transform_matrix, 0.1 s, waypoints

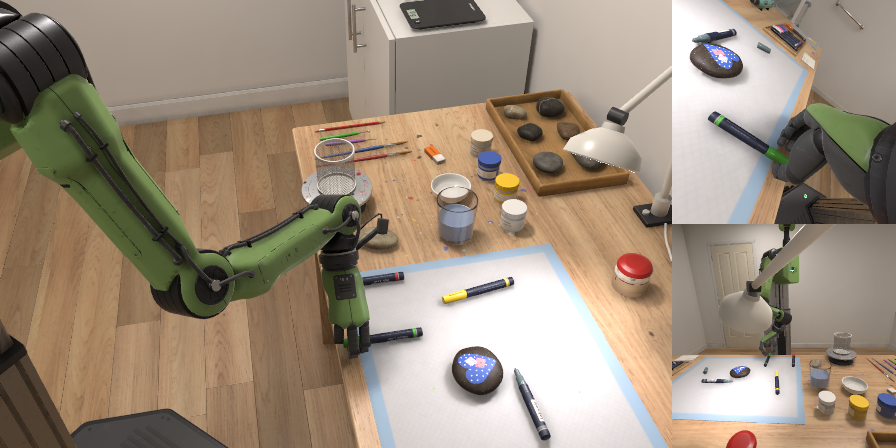R 335 -415 25, 3 6 -100, -71 -70 -7, 28, tips 15 27 124, 24 69 125, 6 70 125, -10 40 65. Camera -302 -896 980, 59 47 -66, 58 -81 -5
matrix: 0.700 -0.713 0.035 0.335 -0.714 -0.697 0.064 -0.415 -0.022 -0.070 -0.997 0.025; gripper: 0.028; thumb: 0.015 0.027 0.124; index: 0.024 0.069 0.125; middle: 0.006 0.070 0.125; ring: -0.010 0.040 0.065

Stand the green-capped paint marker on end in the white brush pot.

matrix: 0.701 -0.713 0.038 0.335 -0.713 -0.698 0.063 -0.416 -0.019 -0.071 -0.997 0.018; gripper: 0.025; thumb: 0.015 0.027 0.125; middle: 0.006 0.068 0.125
